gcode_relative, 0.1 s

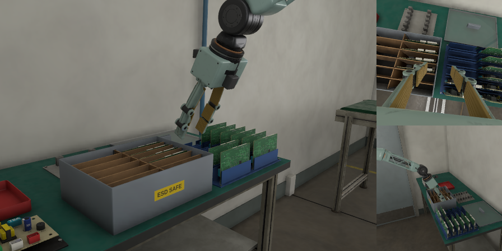R 1117 74 920, 44 1 -90, 3 -100 0, 78. Base. Camera 464 761 1160, 68 -69 -24, -71 -70 2

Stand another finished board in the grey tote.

G91 G1 X-2.7 Y-21.3 Z0.0 A0.0 B0.8 C-0.2 S86.5
